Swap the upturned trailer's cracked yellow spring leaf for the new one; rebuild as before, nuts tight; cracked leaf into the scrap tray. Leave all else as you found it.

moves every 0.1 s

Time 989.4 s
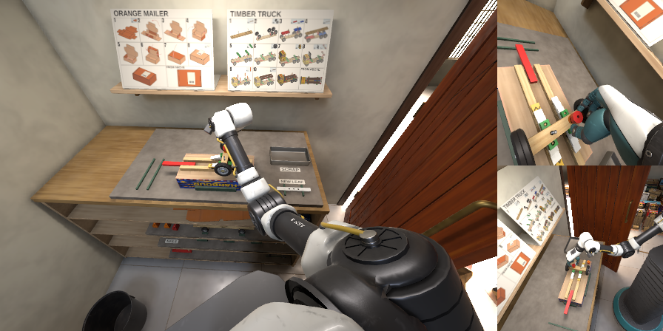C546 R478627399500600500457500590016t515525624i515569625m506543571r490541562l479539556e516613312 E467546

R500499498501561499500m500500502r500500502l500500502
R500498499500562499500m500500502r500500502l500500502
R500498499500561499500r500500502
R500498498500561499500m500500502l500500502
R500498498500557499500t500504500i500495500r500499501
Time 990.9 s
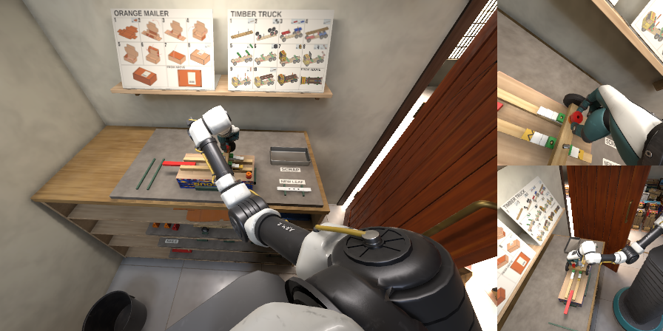C546 R479627399500600500503500600009t515529624i516563625m507543569r490540560l479539555e504611307 E467546

R499498498500438500500
R499498498500438500500t500514496m500500497r500501497l500501498
R499498498500439501500
R499498498499439501500m500500497l500501498
R500498497499438500500m500501498r499501499
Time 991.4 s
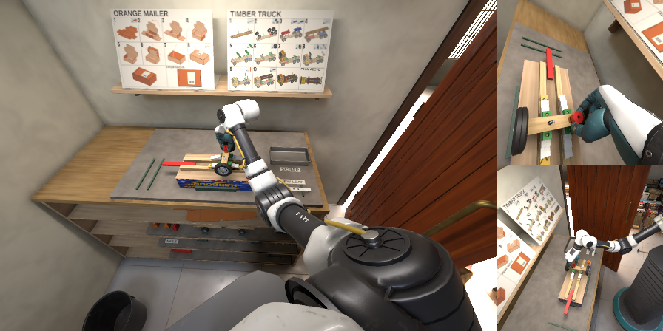C546 R478627399501600501421500561009t515529624i515563625m507544565r491541557l479540552e521610317 E467546

R500498497499443501500
R500498497499451501500
R500498497499457501500m500501499r500502499l500501499
R500497497500468500500
R500497497500484500500
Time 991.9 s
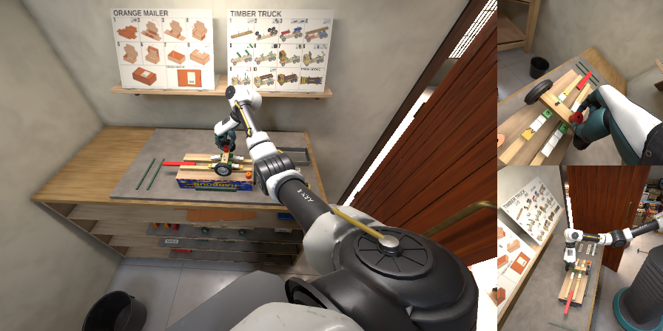C546 R478627398500600500401500486010t514529624i515563625m507545563r490543556l478542551e520592329 E467546

hold
hold
Rt501509498i502490497
R500498498500504500500t500503499i500497499
R500498498500518500500t501499500i500501500
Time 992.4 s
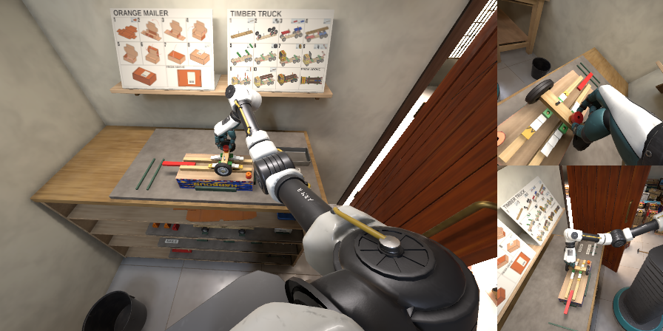C546 R478627398500600500401500483011t513528624i516564625m507545563r490543556l478542551e519591329 E467546

R500498498500532500500t501497500i500503500
R500498498500543500500t501497500i500503500
R500498499500551500500
R500499499500557500500t500499500i500501500
R499499499500560500500
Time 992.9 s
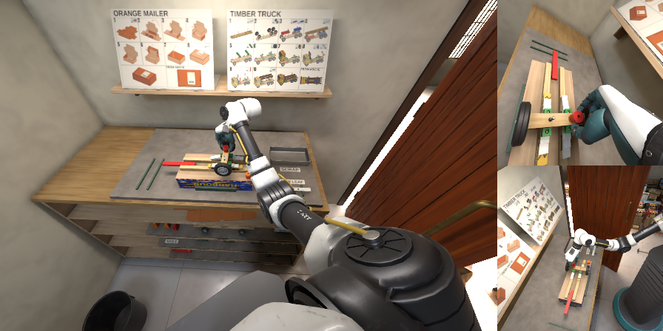C546 R478627398500600500422500562016t514525624i515568625m507545563r490543556l478542551e522609318 E467546

R499498499500561500500
R499498499501561500500i500501500m500499505r500498504l500499504
R500498499500561499500m500498507r500499503l500499503
R500499499500561499500t501499500m500498507r500498506l501498505
R500498499500561499500m499500506r500500504l500500503
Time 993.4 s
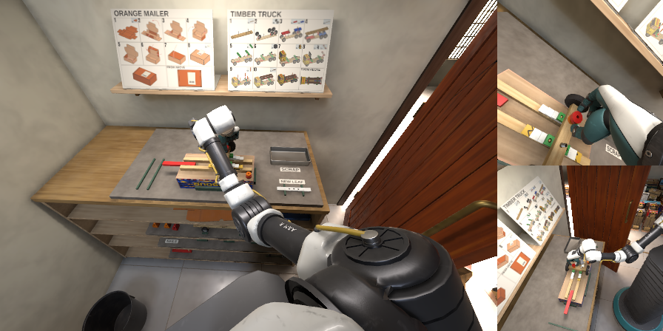C546 R479627399499600500513500599016t515525624i515569625m507543570r490541561l478540555e506612308 E467546

R500499498500561499500r500500504l500501503
R499498498500559499500t500504500i499496500m500501503r500499504l501499504
R499497498500553499500m500500502
R500497498500546499500i500495500
R500497498500531499500t500499500i500498500
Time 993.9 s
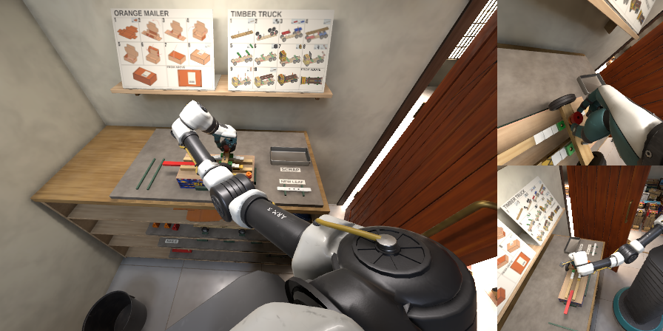C546 R479627399500600500586500552012t514527624i515565626m506543574r490540566l479539560e493596314 E467546

R500498498500501500500t501503500i501496499l500500499
R500498498500474500500t502510498i501491497m500500497r500500497l500500498
R501499498500457500500t502507498i501494498l501500497
R500498499500448500500t500506498i501494498m500500497r500500497
R500498499500442500500m500500497r500500497l501500497
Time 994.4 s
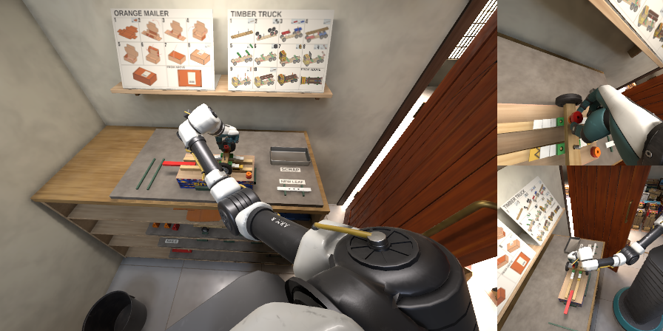C546 R479627399500600500546500589010t516528624i515564625m506544571r490540563l479539557e497605309 E467546

R499498499500440500500t498508498i501492498m500500497r500500497
R499498499501438500500t498509498i501491498m500500497r500500497l500500498
R499498498501439500500t498510498i501490497m500500497r500500497l500500498
R499498498500438500500t499511498i502488497m500500497l500501498
R499498498500438500500t499512497i502486496m500500497r500501498l500501498
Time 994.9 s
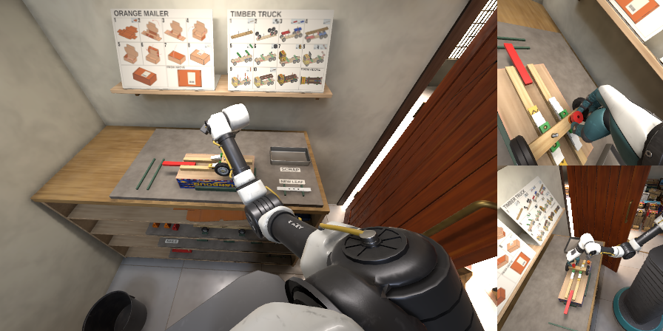C546 R478627399501600500447500585009t515529624i515564625m506544566r491540558l479540553e514614311 E467546

R499498498500438500500t500513496m500500497
R499498498499439500500i503485495m500501498l500501499
R500498497499443501500t500507498i502492498
R500498497499450501500t500501500i500499500m500500501l500500501
R500498497499455501500t500498500i499502500l500499501
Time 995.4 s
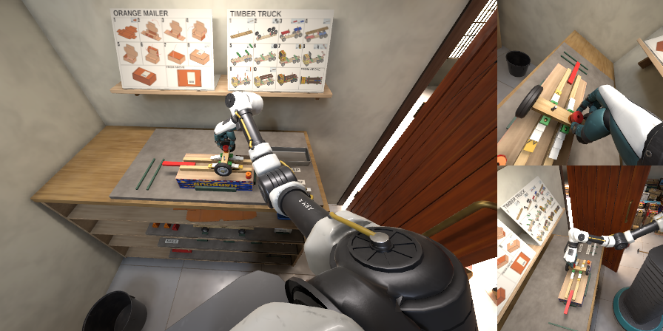C546 R478627398500600501400500506011t516529624i515565625m506544564r491541557l479540552e522601324 E467546

R500498497499472500500t500496500i500503500
R500497498500503500500m500500501
R500498498500529500500i500502500
R501498498500544500500i500502500m500499504r500499503l500500502
R500498498500553500500m500500506r500499506l501499504
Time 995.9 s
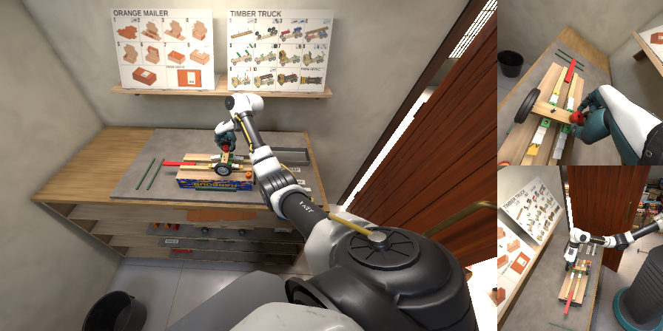C546 R478627398500600500403501523015t515525624i515568625m506544566r491540558l478540553e523603323 E467546

R499498499501558500500m500500506l501499503
R499499499501561500500m500500502l501499502
R499498499500561500500m500500502r500500502l500500502
R500498499500561500500t500499501m500500502
R500498499500561499500r499500502
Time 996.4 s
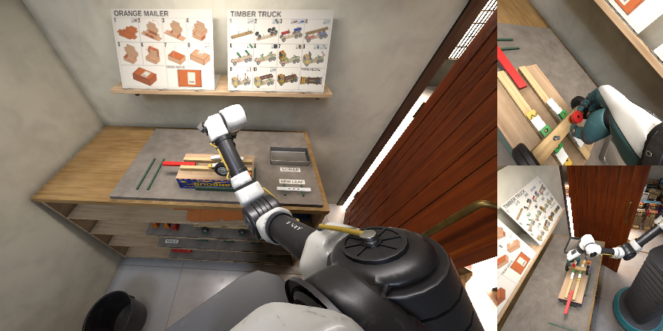C546 R478627399499600499478500598017t515524624i515569625m507543572r491539564l479539558e512614310 E467546

R500498499500562499500m500500502r499501501l500500502
R500498499500561499500r500501501
R500498498500561498500
R499498498500558498500t500506500i500495500
R499497498500550498500
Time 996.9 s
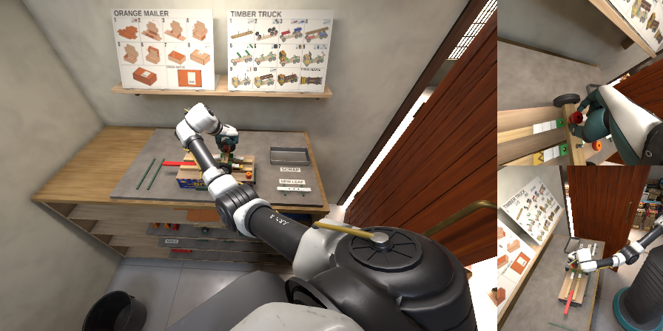C546 R479627399499600500571500571013t515527625i516567626m507543574r490540566l479539560e496603310 E467546

R500497498500544499500t500506500i500495500
R501497498500523500500t501503499i500498499
R500497499501492500500t502509497i501494498m500500498r500500499l500501498
R500498499500468500500t502514495i501488496m500500497r500500497l501500497
R500498498500454500500t503516495i502487496m500500497l501501497
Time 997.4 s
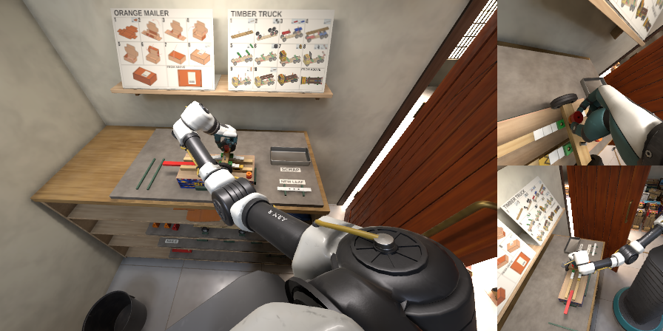C546 R479627398500600500572501570009t516530624i515564625m507543572r491540564l479539557e494599312 E467546

R500497499500446500500t501515496i502486496m500500497r500500497l501501497
R500497499501441500500m500500497r500500497
R500497499501439500500t499514496m500500497l500500498
R499498499501439500500t499515496m500500497r499500497l500500498
R499498499500439500500
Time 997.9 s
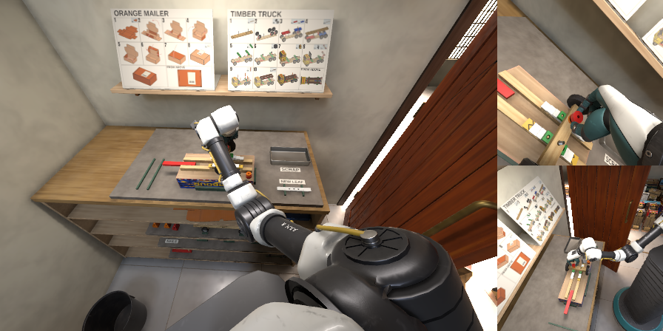C546 R478627399500600500480500598009t516530624i515564625m507544567r490540559l479540554e508613308 E467546

R499498498500439500500m500500497r500501497l500501498
R499498498500438500500
R499498498500438500500
R499498497499439501500m500501498r500501499l500501499
R499497497499444501500
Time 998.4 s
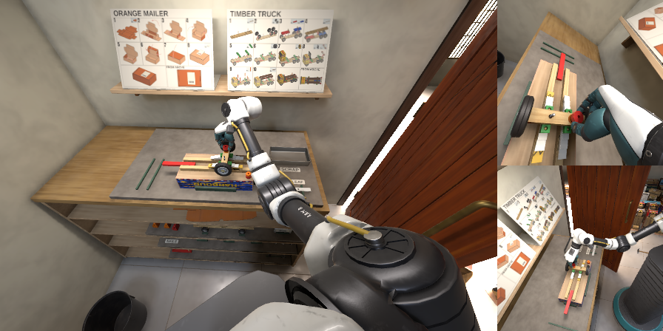C546 R478627399501600501406500533009t515530624i515564625m507544564r490542557l478541552e522607320 E467546

R499497497499451501500
R499497497499457500500m500501499r499501499
R499497497500470500500
R499497497500485500500
hold
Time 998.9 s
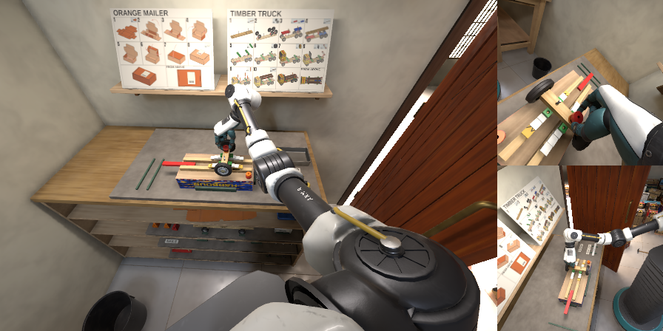C546 R478627398500600500402500482010t515530624i515564625m507545562r490542556l478542551e519591329 E467546

hold
R500498497500501500500t499513496i502487496
R500498498500504500500t500506498i501494498
R500498498500518500500t501500500i500501500
R500498498500532500500t501498500i500503500
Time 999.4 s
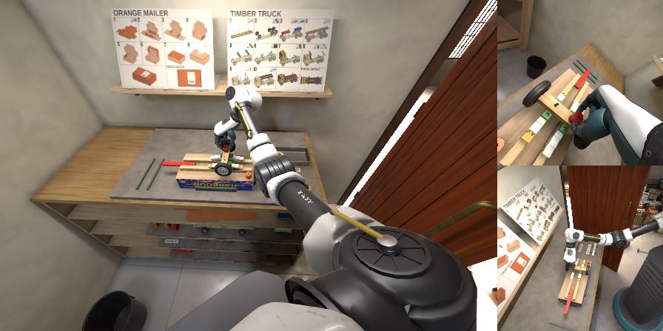C546 R478627398500600500400500497012t514528624i515565625m507545562r490542556l478542551e520594328 E467546

R501498498500543500500t501496500i500504500
R500498499500551500500i500503500
R500498499500557500500
R499498499500560500500m500499502r500499501l500499501
R499499499501560500500m500499505r500497503l500500503
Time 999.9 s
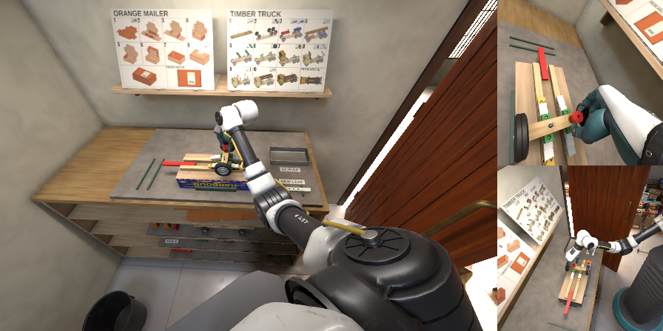C546 R478626399500600499429500570017t515525624i515568625m507545563r490542556l478542551e520611315 E467546

R499499499501561500500m500499506r500499506l501498505
R500499498500561499500i500501500m499500506r500499504l500499503
R500498499500561499500m499500506r500500503l501498503
R500498499500560499500m500500505r500500502l501499503
R500498498500560499500r500500502l501499503
